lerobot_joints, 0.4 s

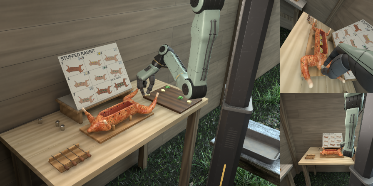R joints 52 -5 115 38 -104 -80, 371 -180 132, 1 -3 -100, 79 62 -1, 2, tips 19 40 149, 21 69 151, 8 52 85, -13 49 76. Torso joints 831. Base. Camera -15 1236 839, 25 -86 -44, -95 -30 4
{"j1.pos": 52.2, "j2.pos": -5.5, "j3.pos": 114.8, "j4.pos": 37.6, "j5.pos": -104.1, "j6.pos": -80.0, "grip.pos": 1, "thumb_x.pos": 19.2, "thumb_y.pos": 39.9, "thumb_z.pos": 148.8, "index_x.pos": 21.5, "index_y.pos": 68.7, "index_z.pos": 150.9, "middle_x.pos": 7.8, "middle_y.pos": 52.5, "middle_z.pos": 84.9, "ring_x.pos": -13.4, "ring_y.pos": 48.7, "ring_z.pos": 76.4, "t1.pos": 831.2, "forward.pos": 0.0, "left.pos": 0.0, "turn_left.pos": 0.0}

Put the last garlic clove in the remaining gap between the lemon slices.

{"j1.pos": 35.0, "j2.pos": -3.2, "j3.pos": 113.2, "j4.pos": 38.6, "j5.pos": -103.6, "j6.pos": -78.0, "grip.pos": 0, "thumb_x.pos": 19.7, "thumb_y.pos": 44.0, "thumb_z.pos": 147.9, "index_x.pos": 22.2, "index_y.pos": 65.2, "index_z.pos": 149.5, "middle_x.pos": 7.8, "middle_y.pos": 52.5, "middle_z.pos": 85.5, "ring_x.pos": -13.4, "ring_y.pos": 48.7, "ring_z.pos": 76.8, "t1.pos": 831.2, "forward.pos": 0.2, "left.pos": 0.0, "turn_left.pos": 0.0}
